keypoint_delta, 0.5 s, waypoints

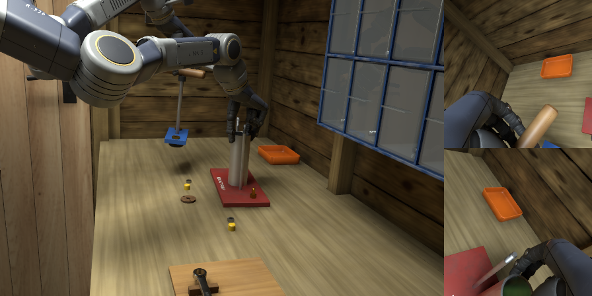R 62 238 957, -4 100 1, 72 2 70, 42, tips 15 14 124, 24 71 126, 6 72 125, -10 43 56, -22 42 51. L -100 93 1050, 0 100 0, -59 0 -81, 18, tips 15 -25 124, 21 -63 124, 3 -54 126, -13 -54 122, -28 -57 109. Base. Camera 377, 1 27 96, 100 -5 0

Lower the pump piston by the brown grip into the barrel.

R500499500503501503496500497t500499500i500501500m500501500r500500500l500500500 L500499500508500512491500488t498488497i500501500m501511494r500500500l500500500
